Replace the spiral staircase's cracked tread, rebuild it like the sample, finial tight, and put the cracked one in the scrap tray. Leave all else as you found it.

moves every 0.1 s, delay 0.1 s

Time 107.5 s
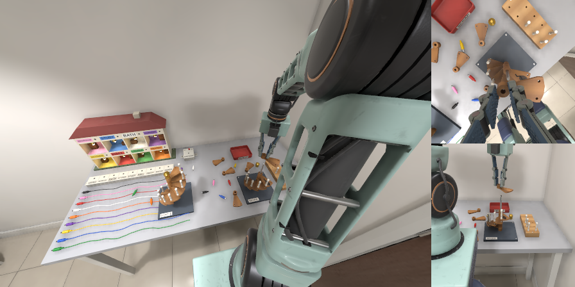C542 R549610362500600501595501468020e532503284

R453501511499510500500
R453517512500511500500
R455526511500511501500
R460534510500511501500
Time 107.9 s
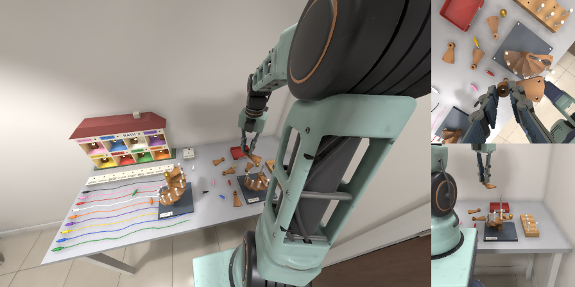C542 R530612366500600499588499453020e529503286

R464539509501511501500
R469543507501512501500e497510527
R474545506501511501500
R478548506501511501500
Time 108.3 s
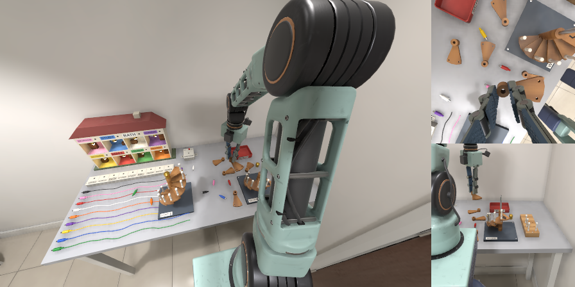C542 R515629369500600499579500438020e526507298

R481549504500511500500
R485551503500511500500
R489552503501511500500
R493549502501511500500
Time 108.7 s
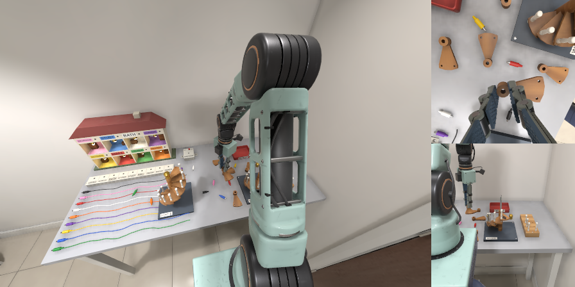C542 R507651371500600498568499426020e522515312

R496543501501509500500
R498533501501507500500
R499523501501505501500
R500511500
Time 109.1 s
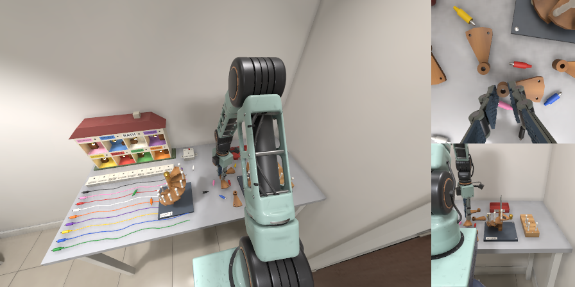C542 R506668371500600499558500418020e518524324

R501503500500501500500
hold
hold
R499503499500499499500
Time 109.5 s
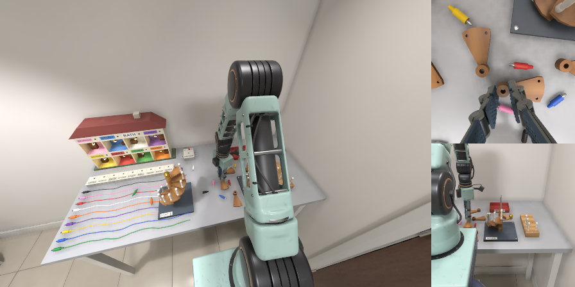C542 R506670371499600499556500417020e517526325

R498507499501499499500
R499509499
R500508500
hold
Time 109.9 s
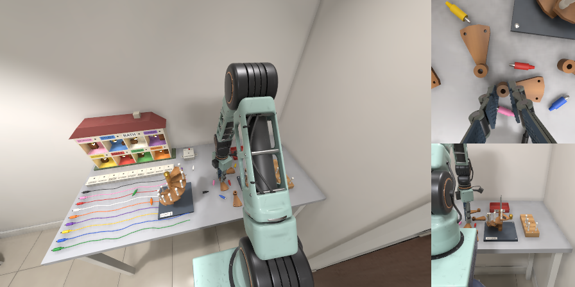C542 R505673371500600500557500418020e516527327

R500501500
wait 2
R500500500500500500516
R500499500
hold
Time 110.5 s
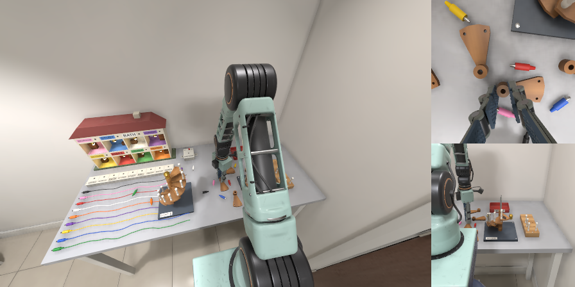C542 R505673371500600500557500418023e516528327

hold
hold
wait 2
R500491500500499500500
R500481500500497500500
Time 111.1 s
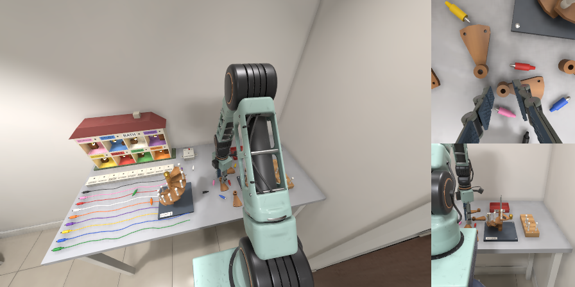C542 R505673371500600500557500418036e516527327

R501469499500494500500
R502461498500491500488
R505454497500490500500
R509451495499489500500
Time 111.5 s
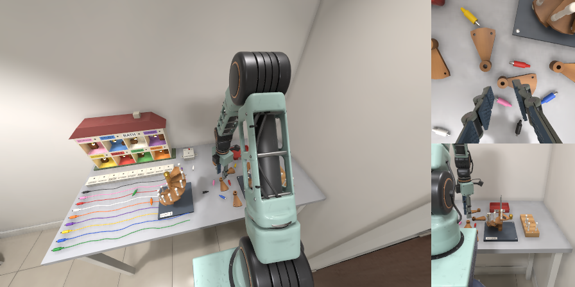C542 R506661371500600501564501423036e518520319

R513451494499489500500
R517453492499489500500
R522457489499488500500
R528461485499488500500
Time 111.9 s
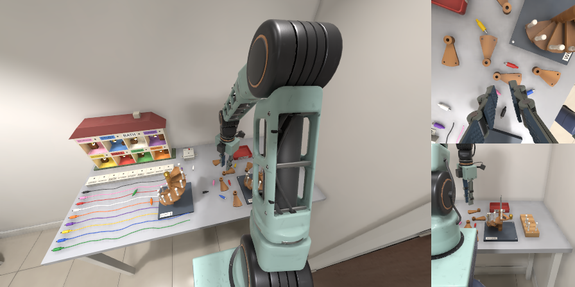C542 R511640368500600501576501435024e524510304

R535469482499489500500
R540477480499489500500
R544486479499489500500
R544494477499489500500
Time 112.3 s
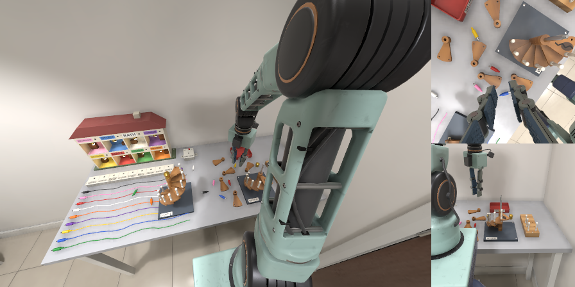C542 R526625361499600500586501449024e528504289

R545502477500489499500
R545508478500489499500
R540512480499489499500
R535514483499490500500
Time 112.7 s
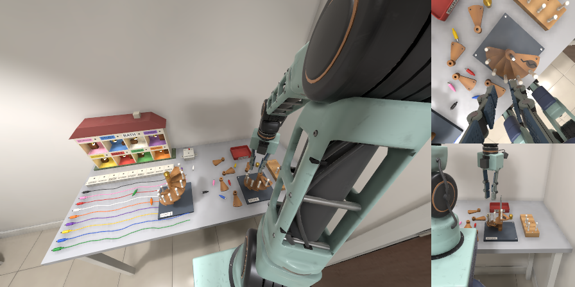C542 R545625351499600501593501464024e531502282

R526513486499493500500
R517509491500496499500
R508505496
R503501499500499499500
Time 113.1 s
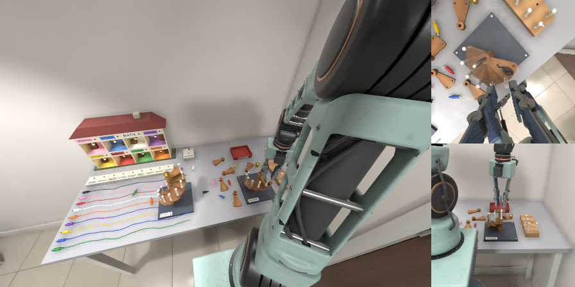C542 R557631345499600500597501474024e534503283

R500500500
hold
hold
hold
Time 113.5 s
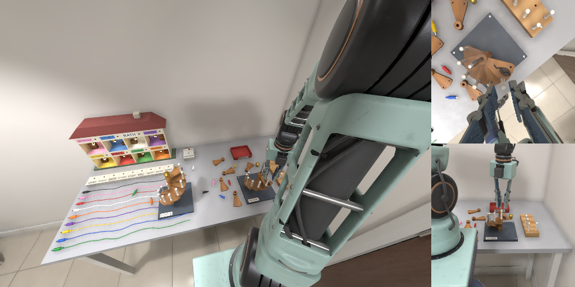C542 R558631345500600500597500475024e534503283

R500507500
R500513500
R500515500
R500513500
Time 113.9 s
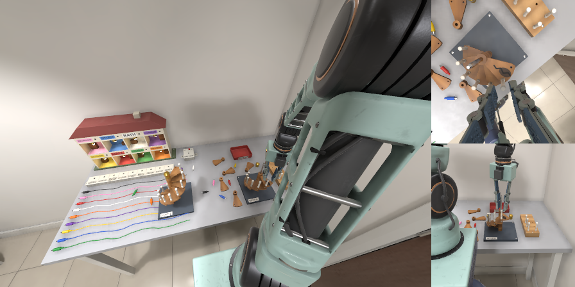C542 R558634345500600500597500475024e535503285

R500508500
hold
hold
R500500500500500500476
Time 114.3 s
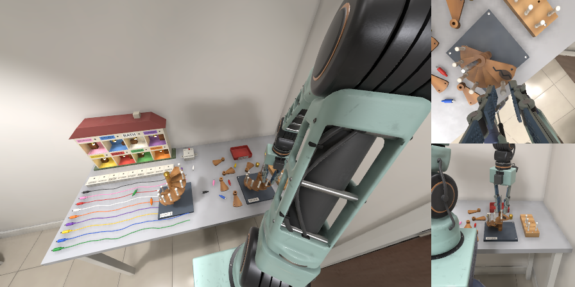C542 R558637345500600500597500475024e536504288

hold
hold
hold
hold
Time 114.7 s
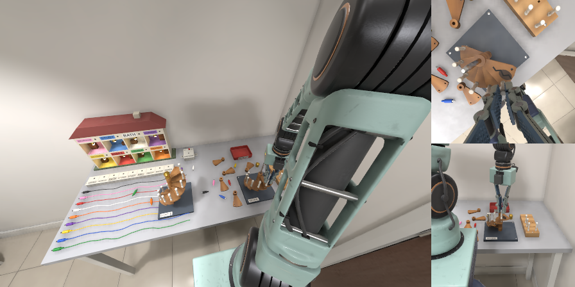C542 R558637345500600500597500475009e536504288

hold
hold
hold
R500492500
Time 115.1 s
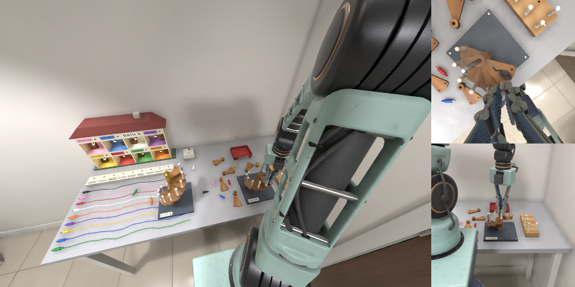C542 R558637345500600500597500475008e536504288

R500482500
R500473501
R502468503
R507471511
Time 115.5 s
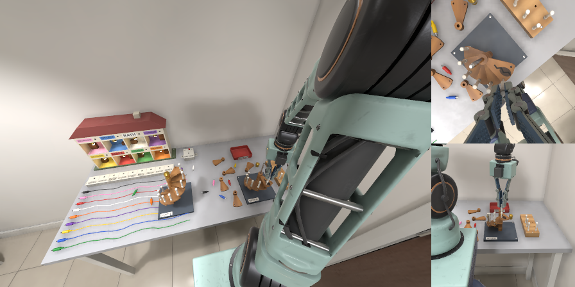C542 R558629346500600500597500475008e534503283

R512479520
R518496529499500501500
R522510535e521512536
R523521538e524517541
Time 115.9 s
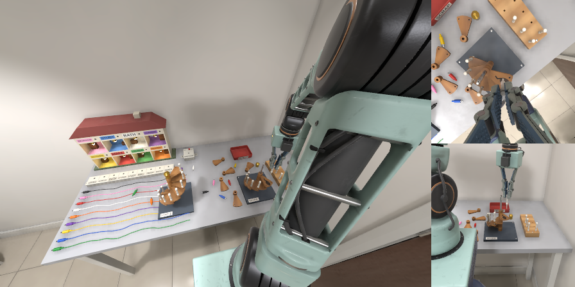C542 R564623356499600499597501475008e536503286

R522526537500500499500e522520540
R521529536
R521532535
R521533535
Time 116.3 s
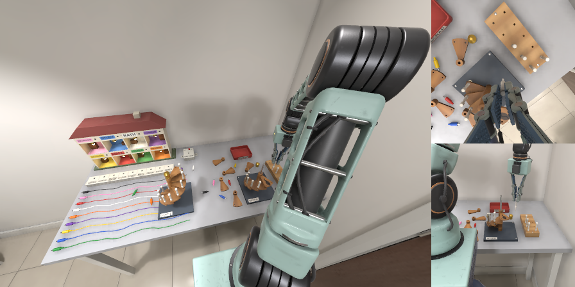C542 R573634371499600498597500475008e546512304

R520532534501500500500
R518529531
R517526528
R513519522501500499500
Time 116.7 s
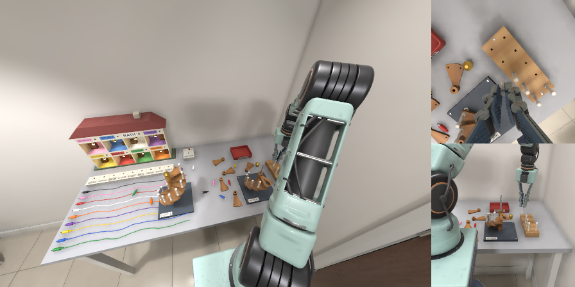C542 R581647385498600497597501475008e553525319

R509512515
R504505507
hold
R499500500
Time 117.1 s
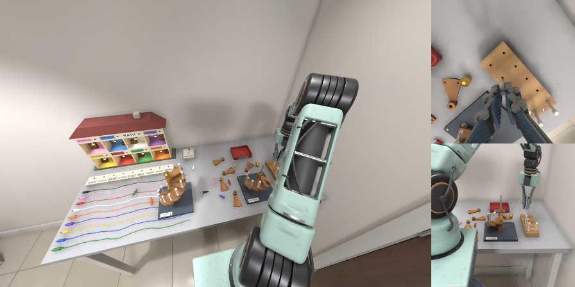C542 R585652391499600498597500475008e556532325

hold
hold
hold
R500506500
R500511500
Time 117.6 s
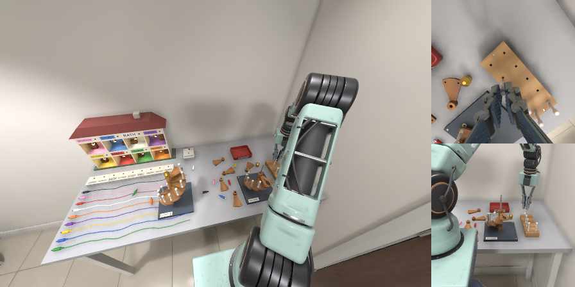C542 R584652391499600498597500475008e556532325

R500511500
R500507500
R500504500
hold
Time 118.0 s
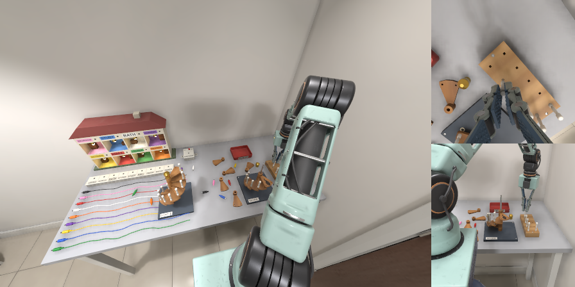C542 R584656391499600498597500475008e557534327

hold
hold
R500504500
R500508500
R500510500
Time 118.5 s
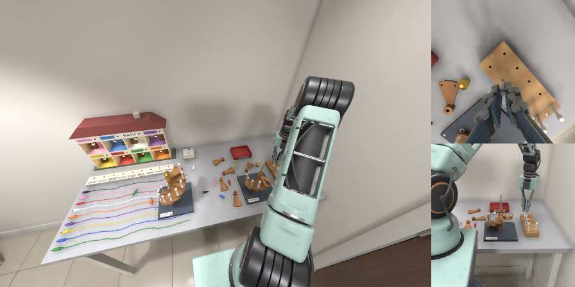C542 R584657391499600498597500475008e557535327

R500509500
hold
hold
R500500500
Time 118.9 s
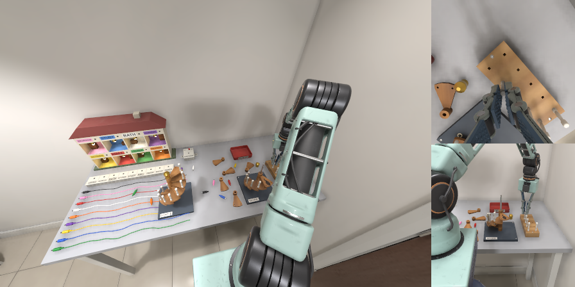C542 R584660391499600498597500475008e558536328

hold
R500500500500500500516
hold
hold
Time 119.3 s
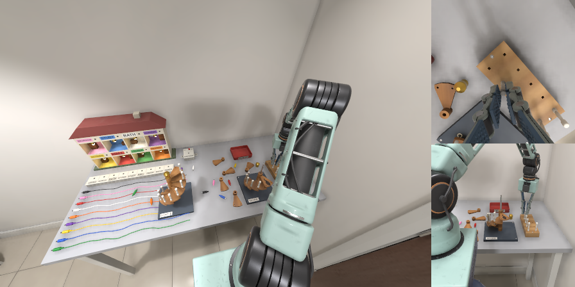C542 R584660391499600498597500475016e558536328

hold
hold
hold
R500490500
R499479499500500500512
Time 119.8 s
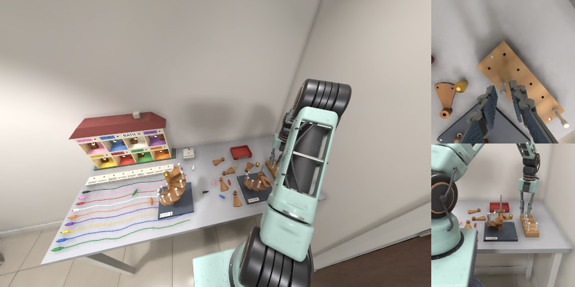C542 R584660391499600498597500475024e558536328

R497467497500499500500
R494459494500497500500
R488453488500497500500
R482453482500497501500
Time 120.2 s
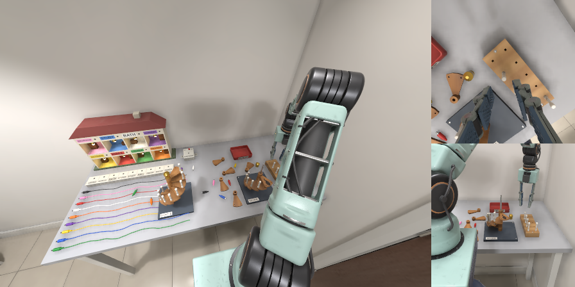C542 R583645389499600498597500478036e555529323

R477456479500497501500
R474459476500497500500
R471464472500497500500
R469468469500497500500
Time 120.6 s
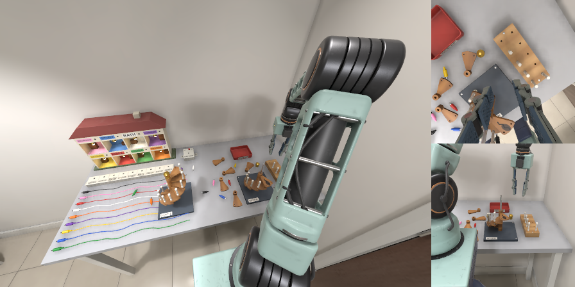C542 R572626379500600500598500482036e547515309

R467474468499497500500
R466481468499497501500
R471496472499498501500
R478511478
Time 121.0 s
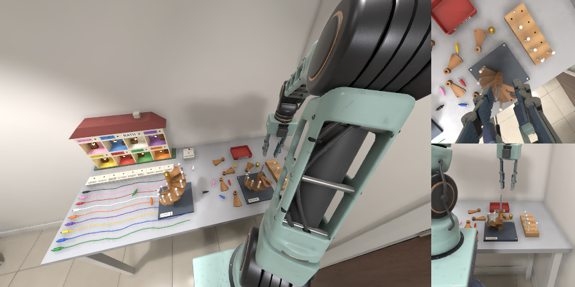C542 R559616365500600500599500486036e537506292

R488526489499499500500
R496535496
R499540499
R500538500
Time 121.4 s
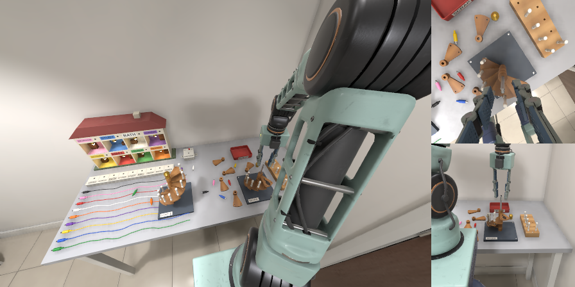C542 R554628360500600499599500487036e536505291

R500531500
R500522501
R500510500
R500503500
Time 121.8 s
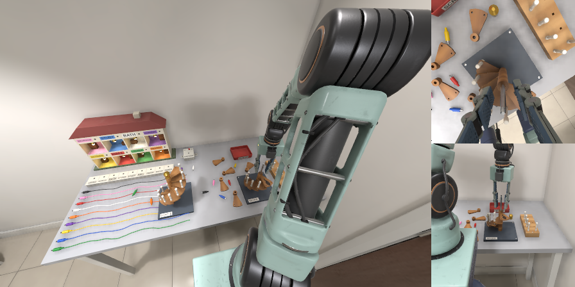C542 R554640360500600499599500487036e539509299

hold
hold
R500505500
R500509500
